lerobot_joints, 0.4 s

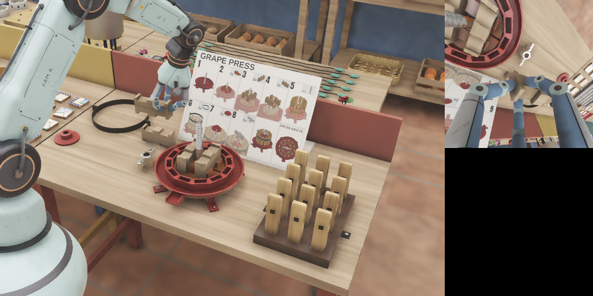R joints 15 28 91 19 61 -119, 505 -67 212, -2 27 -96, -6 96 27, 24, tips 0 -16 144, 20 10 146, -19 10 146. Torso joints 291. Base. Camera -554 -740 946, 74 35 -58, 43 -90 2
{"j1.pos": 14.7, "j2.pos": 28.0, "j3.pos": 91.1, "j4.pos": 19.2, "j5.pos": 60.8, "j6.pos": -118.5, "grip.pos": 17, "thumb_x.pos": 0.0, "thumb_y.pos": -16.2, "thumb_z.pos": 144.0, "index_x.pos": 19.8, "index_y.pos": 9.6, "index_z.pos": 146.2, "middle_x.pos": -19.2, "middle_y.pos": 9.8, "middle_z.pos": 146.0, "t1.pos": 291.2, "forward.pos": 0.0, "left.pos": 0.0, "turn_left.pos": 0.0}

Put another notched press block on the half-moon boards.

{"j1.pos": 25.7, "j2.pos": 33.8, "j3.pos": 78.6, "j4.pos": 18.8, "j5.pos": 70.1, "j6.pos": -124.7, "grip.pos": 6, "thumb_x.pos": 0.0, "thumb_y.pos": 4.8, "thumb_z.pos": 132.0, "index_x.pos": -19.2, "index_y.pos": -6.4, "index_z.pos": 118.2, "middle_x.pos": 18.8, "middle_y.pos": -6.3, "middle_z.pos": 118.0, "t1.pos": 291.2, "forward.pos": 0.0, "left.pos": -0.3, "turn_left.pos": 0.0}
